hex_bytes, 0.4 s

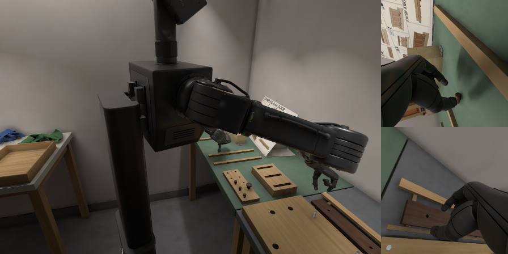R 516 526 620, -2 99 -15, 98 -1 -20, 19, tips 13 17 105, 13 61 105, 5 37 62, -9 34 55, -18 33 50. L 204 606 1139, -23 69 69, -95 0 -32, 14, tips 12 -21 105, 13 -59 105, 6 -36 62, -9 -33 56, -18 -33 50. Base. Camera 640, 0 39 92, 100 0 0

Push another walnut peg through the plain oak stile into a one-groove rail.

800800800800800800C218008008008008008008008008008008008008008008007E17FD83880980180BD40800800800800800800800800800800800800800800800800800800
